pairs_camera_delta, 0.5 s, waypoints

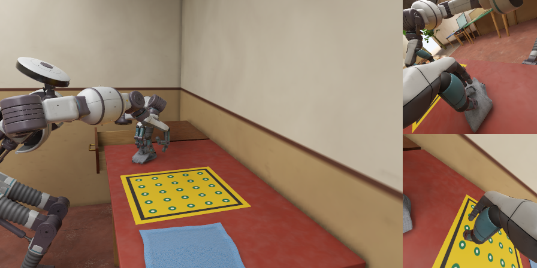R -198 68 1455, -3 96 26, 95 -5 32, 17, tips 21 31 153, 23 84 155, 8 54 93. L -314 54 1694, -7 99 9, 25 -7 97, 47, tips 21 -24 153, 30 -91 155, 6 -92 155. Base. Camera 1379, 4 -96 -26

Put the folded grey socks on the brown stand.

R: grip=-1 thumb thumb_x=+0 thumb_y=+0 thumb_z=-1 index index_x=+0 index_y=+0 index_z=+0 middle middle_x=+0 middle_y=+0 middle_z=+0 | L: position x=+1 y=+15 z=+5 rotation rx=+1.7 ry=+0.2 rz=-0.4 grip=-21 thumb thumb_x=+1 thumb_y=-14 thumb_z=-2 index index_x=+0 index_y=+11 index_z=-2 middle middle_x=+0 middle_y=+7 middle_z=-1
